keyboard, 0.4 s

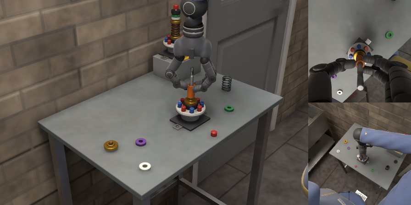R 109 570 1078, 1 100 1, 99 0 -15, 13, tips 0 -20 159, 15 16 160, -15 15 160. Camera 686, 0 50 87, 100 1 0

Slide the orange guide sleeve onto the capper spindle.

> f3 x13 thumb 0 -4 1 index 0 3 2 middle 0 1 2
